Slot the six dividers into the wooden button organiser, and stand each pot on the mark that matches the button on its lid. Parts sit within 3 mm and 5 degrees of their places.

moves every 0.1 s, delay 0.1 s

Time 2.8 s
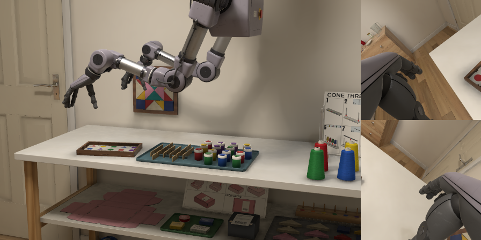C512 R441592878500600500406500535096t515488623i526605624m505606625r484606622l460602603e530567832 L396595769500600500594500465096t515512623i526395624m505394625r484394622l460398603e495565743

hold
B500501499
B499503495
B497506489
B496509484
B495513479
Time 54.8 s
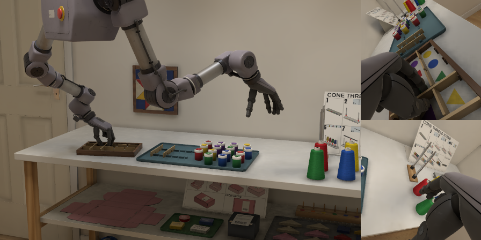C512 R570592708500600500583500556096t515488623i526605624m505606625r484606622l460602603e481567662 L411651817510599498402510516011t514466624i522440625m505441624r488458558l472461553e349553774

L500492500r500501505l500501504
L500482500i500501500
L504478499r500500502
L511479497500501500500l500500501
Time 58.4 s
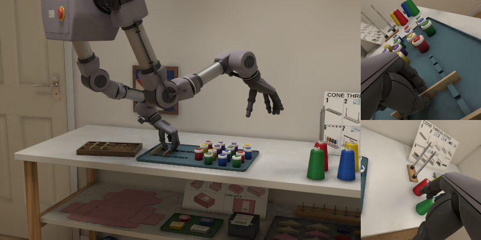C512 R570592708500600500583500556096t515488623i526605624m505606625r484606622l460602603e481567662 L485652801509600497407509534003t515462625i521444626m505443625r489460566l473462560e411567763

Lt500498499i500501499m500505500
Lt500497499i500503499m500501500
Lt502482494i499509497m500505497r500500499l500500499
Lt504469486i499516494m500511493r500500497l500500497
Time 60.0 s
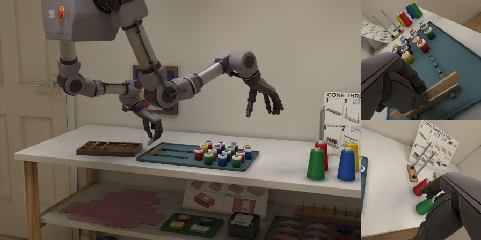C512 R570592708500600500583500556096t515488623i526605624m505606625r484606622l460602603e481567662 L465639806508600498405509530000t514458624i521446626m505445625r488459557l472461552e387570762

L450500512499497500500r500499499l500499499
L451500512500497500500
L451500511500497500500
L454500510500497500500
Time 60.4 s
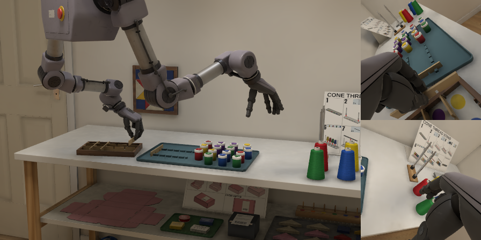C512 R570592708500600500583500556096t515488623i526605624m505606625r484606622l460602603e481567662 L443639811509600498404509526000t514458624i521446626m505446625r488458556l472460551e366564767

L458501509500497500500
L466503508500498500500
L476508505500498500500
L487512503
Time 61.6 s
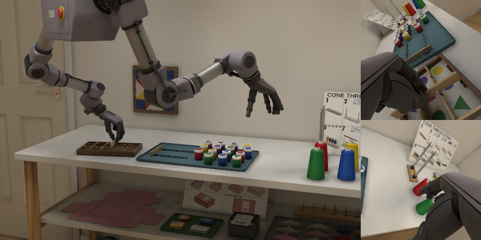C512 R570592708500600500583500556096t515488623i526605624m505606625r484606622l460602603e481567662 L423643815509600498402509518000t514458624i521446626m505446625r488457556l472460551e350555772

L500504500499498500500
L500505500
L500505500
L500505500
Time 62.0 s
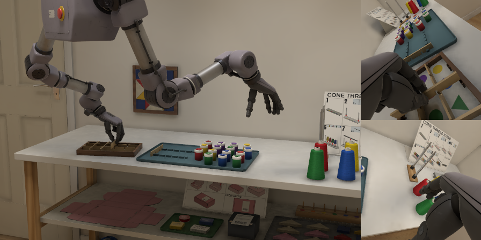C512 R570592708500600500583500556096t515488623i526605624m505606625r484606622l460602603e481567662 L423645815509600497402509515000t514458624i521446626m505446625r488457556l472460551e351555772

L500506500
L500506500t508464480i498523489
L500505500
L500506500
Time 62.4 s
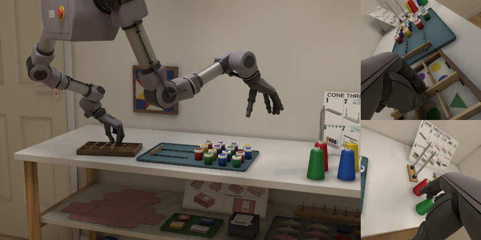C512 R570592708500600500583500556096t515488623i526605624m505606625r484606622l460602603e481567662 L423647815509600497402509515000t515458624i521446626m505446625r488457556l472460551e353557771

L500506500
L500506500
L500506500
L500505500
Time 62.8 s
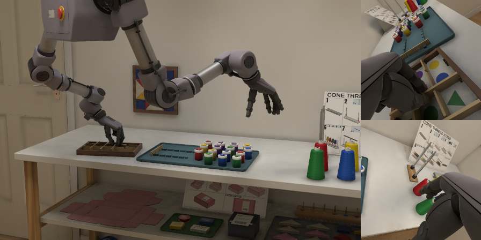C512 R570592708500600500583500556096t515488623i526605624m505606625r484606622l460602603e481567662 L423650815509600497402509515000t515458624i521446626m505446625r488457556l472460551e355558771

L500505500
hold
hold
hold
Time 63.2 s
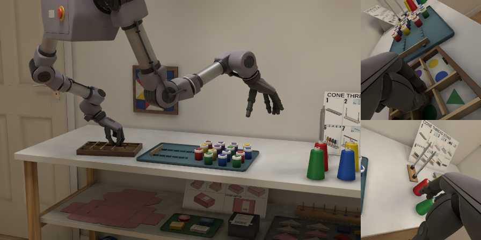C512 R570592708500600500583500556096t515488623i526605624m505606625r484606622l460602603e481567662 L423651815509600497402509515000t515458624i521446626m505446625r488457556l472460551e356558771

L500500500
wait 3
L500500500
hold
hold
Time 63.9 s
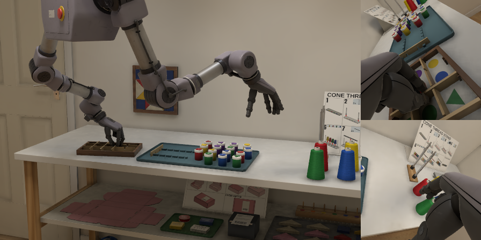C512 R570592708500600500583500556096t515488623i526605624m505606625r484606622l460602603e481567662 L423651815509600497402509515000t515458624i521446626m505445625r488457556l472460551e356558771

hold
Lt505474488i499517493m500512494
Lt501492497i500505498m500504498
Lt500501500i500499500m500499500
hold
Li500499500m500499500
Lt500500499
Lt500503499i500497499m500497499
Lt500508499i501492499m500493499r500501503l500501503
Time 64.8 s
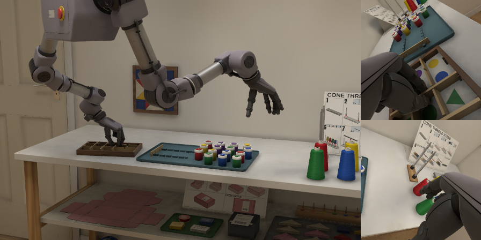C512 R570592708500600500583500556096t515488623i526605624m505606625r484606622l460602603e481567662 L423651815509600497402509515002t515461625i521444626m505443625r488457556l472460551e356558771

Li501494499m500493500r500501505l500501504
Lt500504501i500497500m500497501r500501506l500501504
L500497500t500500501i500501500r500501506l500501505
L500488500m500502500r500501505
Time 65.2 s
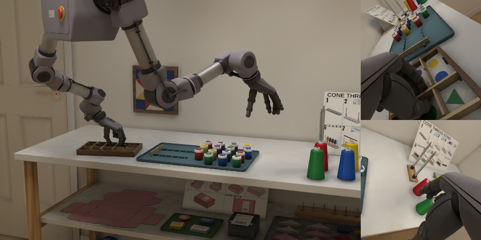C512 R570592708500600500583500556096t515488623i526605624m505606625r484606622l460602603e481567662 L423651815509600497402509515016t515468624i522437625m505437625r488459561l473461554e356558771

L502479499m500502500l500501504
L509477499500502500500i500501500
L519481496500503500500r500500501
L534488494501504500500
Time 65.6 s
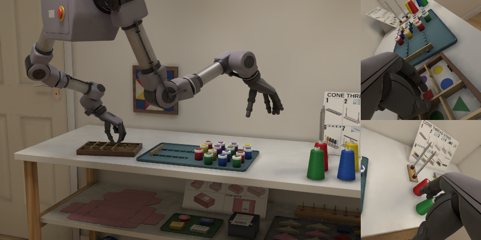C512 R570592708500600500583500556096t515488623i526605624m505606625r484606622l460602603e481567662 L425644815509600497402509516013t515467625i522439625m505439625r489460565l473462559e351556772

L546494492500505500500
L554498490500506500500
L554499491501506500500
L553500490501506500500
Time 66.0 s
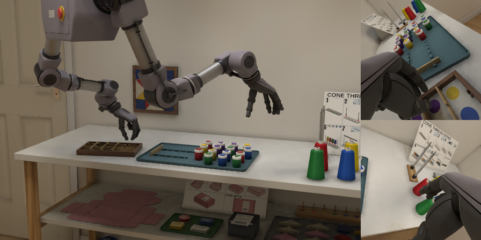C512 R570592708500600500583500556096t515488623i526605624m505606625r484606622l460602603e481567662 L443640812508600497403509523013t515467625i522439625m505439625r489460566l473462559e364563768

L553500490501506500500
L545502492500505500500
L535506494500504500500
L520513496
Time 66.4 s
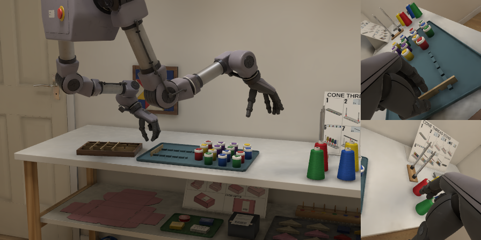C512 R570592708500600500583500556096t515488623i526605624m505606625r484606622l460602603e481567662 L465640808508600497406509532013t515467625i522439625m505439625r489460566l473462559e387569764

L510517497501502500500
L503512499
hold
hold
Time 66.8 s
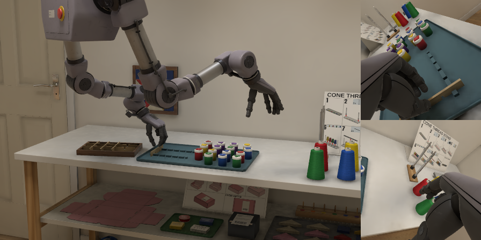C512 R570592708500600500583500556096t515488623i526605624m505606625r484606622l460602603e481567662 L471646806508600497407508535013t515467625i522439625m505439625r489460566l473462559e396569764

hold
L500506501
L500513501
L500513500
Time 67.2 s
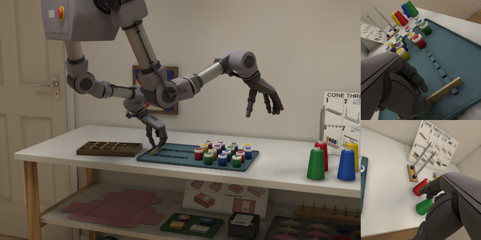C512 R570592708500600500583500556096t515488623i526605624m505606625r484606622l460602603e481567662 L471648807508600497407508535013t515467625i522439625m505439625r489460566l473462559e396569764

L500510500
L500506500
hold
hold
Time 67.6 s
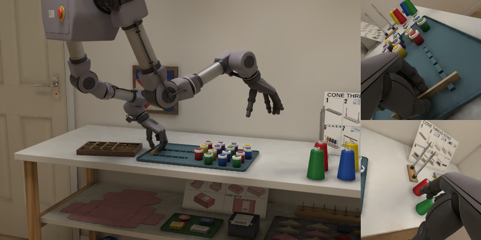C512 R570592708500600500583500556096t515488623i526605624m505606625r484606622l460602603e481567662 L471652807508600497407508535013t515467625i522439625m505439625r489460566l473462559e399568765

Lt500497500i500502500m500502500
Lt500494500i500505500m500505500
Lt500494500
Lt500494500i500505500m500505500
Lt500494500i500505500m500505500
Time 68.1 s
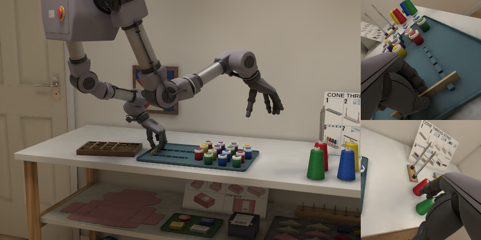C512 R570592708500600500583500556096t515488623i526605624m505606625r484606622l460602603e481567662 L471652807508600497407508535003t515462625i521444625m505443625r489460566l473462559e399568765

Lt500498499m500503500
Lt502484494i499507497m500506497r500500499l500500499
Lt504470486i499513494m500512493r500500497l500500497
L500498500t506461478i499518490m500516489
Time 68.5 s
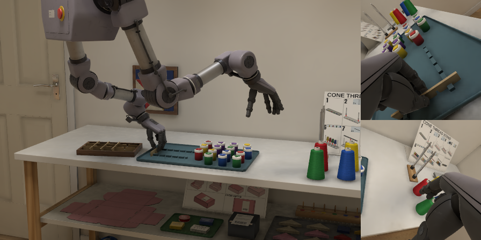C512 R570592708500600500583500556096t515488623i526605624m505606625r484606622l460602603e481567662 L471652806508600497407508535000t514460625i521446626m505446626r489460566l473462559e399568765

L500487500t506463479r500500497
L499477500t507463480i498519491m500517490r500500497l500500498
L496475501500499500500l500500498
L489478503500498500500m500518490r500500497l500500498
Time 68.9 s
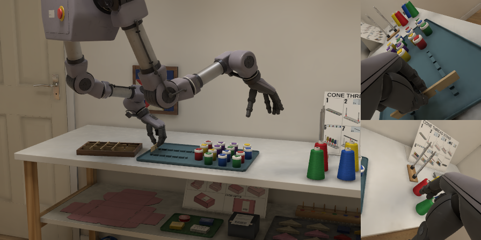C512 R570592708500600500583500556096t515488623i526605624m505606625r484606622l460602603e481567662 L471645807508600498407508534000t514458624i521445625m505445625r489460561l473462556e396569764

L475486505499497500500i498521490l500499498
L462494507499496500500t506465480r500499497l500499498
L451498509500495500500
L449500510500494499500r500499498l500499498
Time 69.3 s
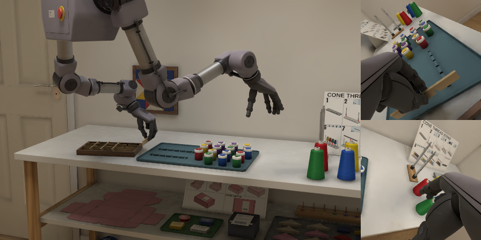C512 R570592708500600500583500556096t515488623i526605624m505606625r484606622l460602603e481567662 L458640809508600498405508530000t514458624i521445625m505445625r488459558l473461553e382569765

L451500509500494499500
L459502508500496500500r500499499
L472508506500497500500
L485512503500498500500
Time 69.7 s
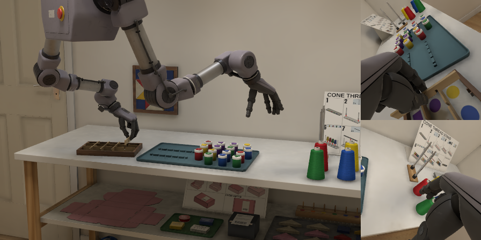C512 R570592708500600500583500556096t515488623i526605624m505606625r484606622l460602603e481567662 L438640813509600499403509522000t514458624i521445625m505445625r488458557l472460552e361562768

L494509501
hold
hold
hold
hold
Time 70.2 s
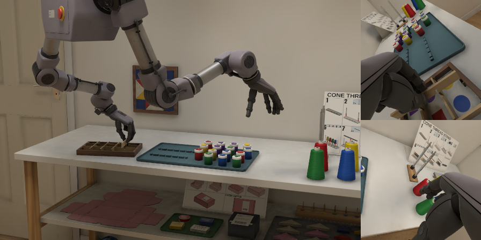C512 R570592708500600500583500556096t515488623i526605624m505606625r484606622l460602603e481567662 L436643814509600499403509521000t514458624i521445625m505445625r488458556l472460552e360561769

L499500500500497500500
L499501500500495500500
L498503499
L499504499t507465480r500499499l500499499
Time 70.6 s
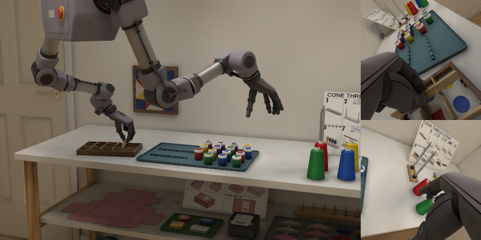C512 R570592708500600500583500556096t515488623i526605624m505606625r484606622l460602603e481567662 L435644813509600499402509517000t514458624i521445625m505445625r488458556l472460552e359561768

L500505500
L501506500
L500506500
L500505500
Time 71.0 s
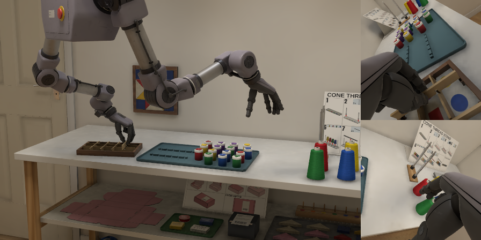C512 R570592708500600500583500556096t515488623i526605624m505606625r484606622l460602603e481567662 L435646813509600499402509517000t514458624i521445625m505445625r488457556l472459551e360562768

L500505500
L500505500
L500506500
L500506500
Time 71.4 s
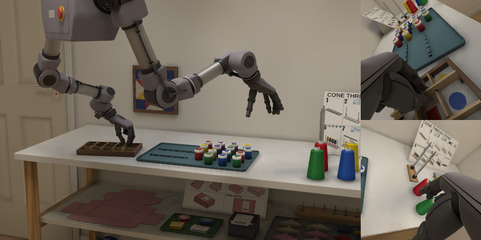C512 R570592708500600500583500556096t515488623i526605624m505606625r484606622l460602603e481567662 L435648813509600499402509517000t514458624i521445625m505445625r488457556l472459551e361562767

L500506500
L500506500
L500506500
L501505500
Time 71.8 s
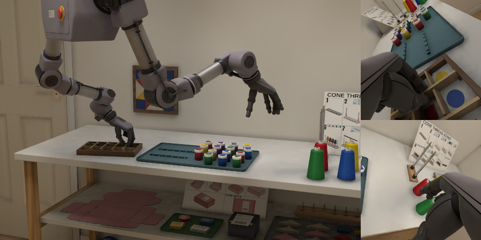C512 R570592708500600500583500556096t515488623i526605624m505606625r484606622l460602603e481567662 L435651813509600499402509517000t514458624i521445625m505445625r488457556l472459551e363563767

L501503500
L500502500
hold
hold
L500500500t508465481
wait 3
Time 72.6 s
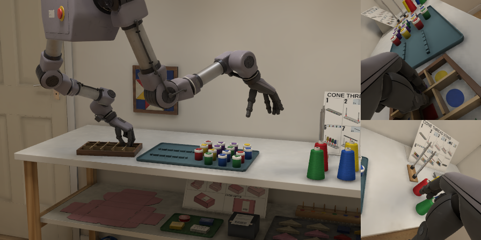C512 R570592708500600500583500556096t515488623i526605624m505606625r484606622l460602603e481567662 L435651813509600499402509517000t515458624i521445625m505445625r488457556l472459551e364564767

L500500500
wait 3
Lt505474488i499515493m500513493
Lt501492497i500505498m500504498
Lt500501500i500499500m500499500
hold
Li500499500m500499500
Lt500500499i500499500
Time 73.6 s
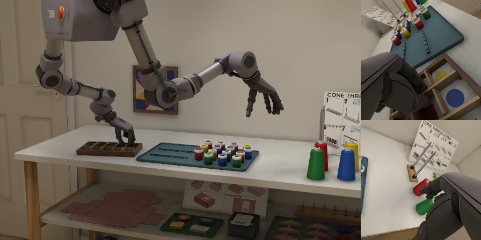C512 R570592708500600500583500556096t515488623i526605624m505606625r484606622l460602603e481567662 L435651814509600499402509517002t515460625i521443626m505443626r488457556l472459551e364563767

Lt500503500i500497500m500497500
Lt500508499i501494499m500493499r500502503l500501503
Li500496500m500494500r500501505l500501504
Lt500504500i500498500m500498500r500501505l500501504
L500498500i500501500m500502500r500501506l500501504
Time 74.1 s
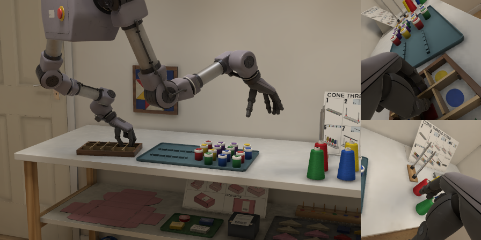C512 R570592708500600500583500556096t515488623i526605624m505606625r484606622l460602603e481567662 L435651813509600499402509517013t515466624i522438625m505438625r488458558l472460553e364563767

L500490500r500501505l500501504
L500480500m500501500r500501504l500501504
L500472500r500501502l500501503
L500468500
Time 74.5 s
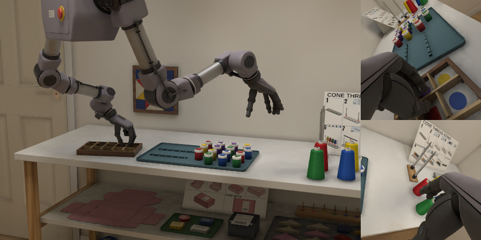C512 R570592708500600500583500556096t515488623i526605624m505606625r484606622l460602603e481567662 L435646813509600499402509517013t515468624i522439625m505439625r489459565l473462558e361562767

L500472499
L500479499
L500490500
hold
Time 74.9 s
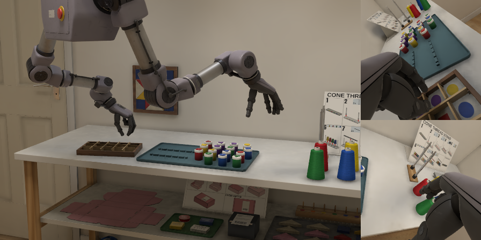C512 R570592708500600500583500556096t515488623i526605624m505606625r484606622l460602603e481567662 L435634813509600499402509517013t515467624i522439625m505439625r489460566l473462560e353557770

L500500500
hold
B501499500
B504494501
B509486502
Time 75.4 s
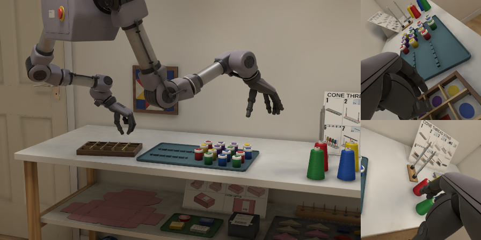C512 R570592708500600500583500556096t515488623i526605624m505606625r484606622l460602603e481567662 L435634813509600499402509517013t515467624i522439625m505439625r489460566l473462560e352557770

B515477502
B521468503
B527459505
B531454506
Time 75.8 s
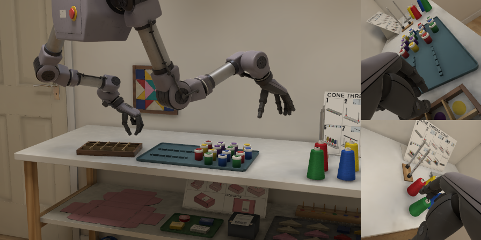C512 R583592705500600500582500557096t515488623i526605624m505606625r484606622l460602603e491567659 L447634808509600499402509516013t515467624i522439625m505439625r489460566l473462560e362557765

B533450506
B535447506
B536446506
B535447506
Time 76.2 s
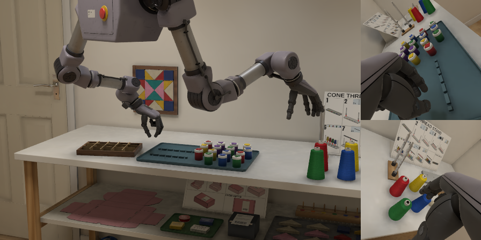C512 R608592697500600500581500558096t515488623i526605624m505606625r484606622l460602603e516567650 L470634798509600499401509514013t515467624i522439625m505439625r489460566l473462560e385557754

B533449506
B531453505
B527460505
B523465504
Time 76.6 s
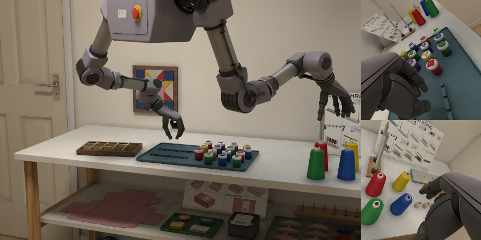C512 R632592690500600500580500559096t515488623i526605624m505606625r484606622l460602603e542567641 L492634789509600499401509512013t515467624i522439625m505439625r489460566l473462560e409557743

B517474503
B511483502
B506491501
hold
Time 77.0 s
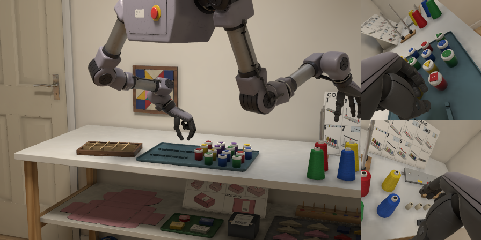C512 R644592687500600500580500560096t515488623i526605624m505606625r484606622l460602603e556567637 L503634785509600499401509511013t515467624i522439625m505439625r489460566l473462560e422557738

hold
hold
hold
hold
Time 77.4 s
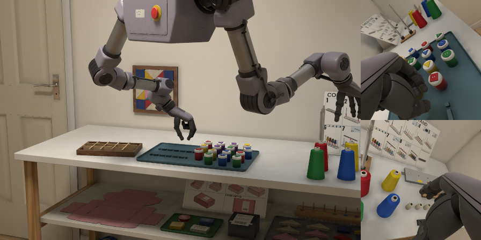C512 R643592688500600500580500560096t515488623i526605624m505606625r484606622l460602603e556567637 L503634785509600499401509511013t515467624i522439625m505439625r489460566l473462560e422557738

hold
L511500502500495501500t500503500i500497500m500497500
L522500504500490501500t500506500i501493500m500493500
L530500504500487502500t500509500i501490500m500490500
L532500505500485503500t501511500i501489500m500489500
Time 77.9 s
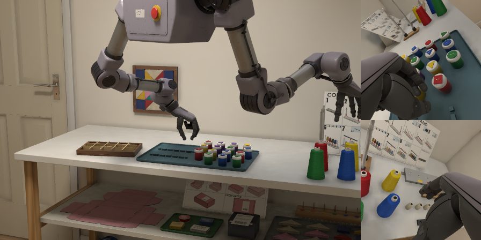C512 R643592687500600500580500560096t515488623i526605624m505606625r484606622l460602603e556567637 L508634786508600500400508504019t514470624i522436625m505436625r489460566l473462560e426560735

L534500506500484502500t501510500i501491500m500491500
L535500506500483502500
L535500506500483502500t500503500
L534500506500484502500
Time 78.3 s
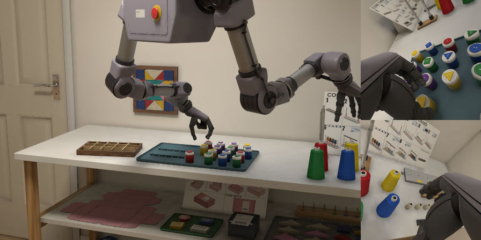C512 R643592687500600500580500560096t515488623i526605624m505606625r484606622l460602603e556567637 L522634788504600500402504480042t515482624i523425625m505424625r489460566l473462560e442568728

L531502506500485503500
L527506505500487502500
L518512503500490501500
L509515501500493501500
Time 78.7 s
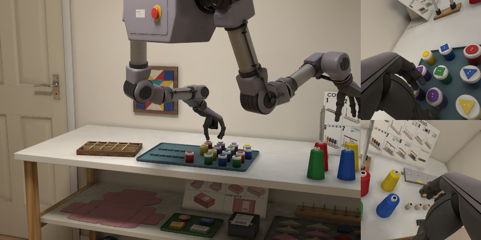C512 R644592687500600500580500560096t515488623i526605624m505606625r484606622l460602603e556567637 L536635791501600500409501459044t515483624i523424625m505424625r489460566l473462560e460572723

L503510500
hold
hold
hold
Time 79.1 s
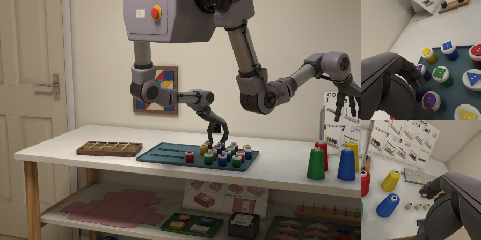C512 R643592687500600500580500560096t515488623i526605624m505606625r484606622l460602603e556567637 L538639791500600500412500453044t515483624i523424625m505424625r489460566l473462560e464572722

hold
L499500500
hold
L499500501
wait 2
